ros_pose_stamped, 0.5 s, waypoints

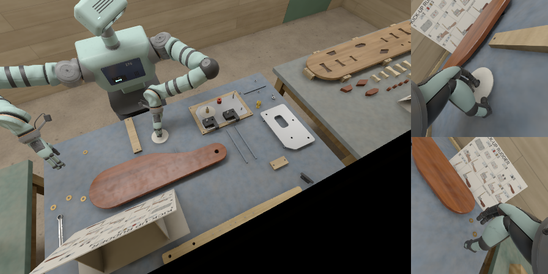R 465 -355 152, 0 0 -100, 98 21 0, 51, tips 13 7 105, 18 71 106, 4 71 106. L 405 52 4, 0 0 -100, -97 26 0, 18, tips 14 -17 91, 14 -59 92, 5 -36 58. Base. Camera 1007 71 845, -48 19 -85, 40 91 -3
right_pose: {position: {x: 0.4649, y: -0.3546, z: 0.1521}, orientation: {x: 0.629, y: 0.778, z: 0.002, w: 0.001}}
right_gripper: {position: 0.0514}
right_thumb: {thumb_x: 0.0129, thumb_y: 0.0074, thumb_z: 0.1046}
right_index: {index_x: 0.0179, index_y: 0.0714, index_z: 0.1055}
right_middle: {middle_x: 0.0035, middle_y: 0.0714, middle_z: 0.1055}
left_pose: {position: {x: 0.4054, y: 0.0517, z: 0.0037}, orientation: {x: 0.610, y: -0.792, z: 0.003, w: 0.000}}
left_gripper: {position: 0.0178}
left_thumb: {thumb_x: 0.0137, thumb_y: -0.0175, thumb_z: 0.0908}
left_index: {index_x: 0.0138, index_y: -0.0594, index_z: 0.0921}
left_middle: {middle_x: 0.0053, middle_y: -0.0364, middle_z: 0.0580}
base: {forward: 0.0000, left: 0.0000, turn_left: 0.000}

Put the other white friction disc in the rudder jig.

right_pose: {position: {x: 0.4647, y: -0.3547, z: 0.1521}, orientation: {x: 0.629, y: 0.778, z: 0.002, w: 0.001}}
right_gripper: {position: 0.0515}
right_thumb: {thumb_x: 0.0130, thumb_y: 0.0075, thumb_z: 0.1046}
right_index: {index_x: 0.0178, index_y: 0.0721, index_z: 0.1055}
right_middle: {middle_x: 0.0035, middle_y: 0.0716, middle_z: 0.1055}
left_pose: {position: {x: 0.4073, y: 0.0547, z: 0.0508}, orientation: {x: 0.620, y: -0.784, z: 0.002, w: 0.000}}
left_gripper: {position: 0.0032}
left_thumb: {thumb_x: 0.0147, thumb_y: -0.0266, thumb_z: 0.0879}
left_index: {index_x: 0.0159, index_y: -0.0494, index_z: 0.0880}
left_middle: {middle_x: 0.0053, middle_y: -0.0364, middle_z: 0.0542}
